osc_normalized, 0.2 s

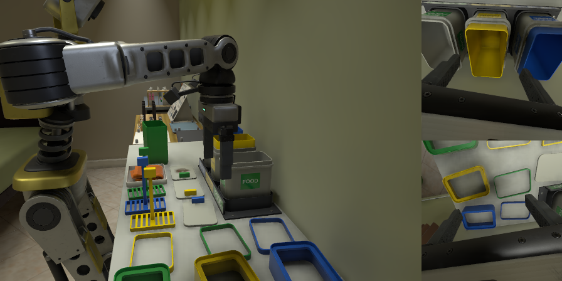R 355 -415 252, 0 0 -100, 0 100 0, 110. L 509 7 253, 19 -5 -98, 25 97 0, 104. Base. Camera 194 -959 457, 25 93 -27, 96 -26 0

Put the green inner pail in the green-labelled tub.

[0.000, 0.000, 0.000, 0.000, 0.000, 0.000, -1.00, -0.212, 0.133, 0.111, -0.009, -0.042, -0.210, -0.90, 0.000, 0.000, 0.000]
